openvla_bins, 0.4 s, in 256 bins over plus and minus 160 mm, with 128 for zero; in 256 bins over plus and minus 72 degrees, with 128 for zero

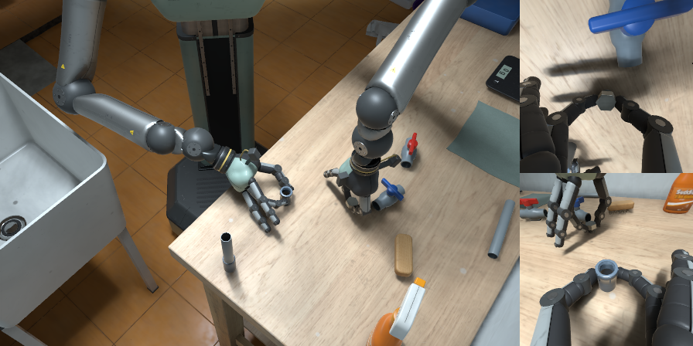R 57 49 1073, 86 49 13, -34 74 -58, 21, tips 0 -20 144, 23 90 139, 0 19 146, -23 91 138. L 214 67 1063, 0 57 82, 34 77 -54, 18, tips 0 19 143, 23 -90 138, 0 -17 145, -23 -90 139. Camera 940, 0 -57 -82

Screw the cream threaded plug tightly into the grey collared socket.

128 124 121 128 127 127 14 128 128 128 128 125 129 128 128 128 128 121 132 121 107 99 128 132 134 7 128 128 128 128 135 132 128 128 128 128 135 132
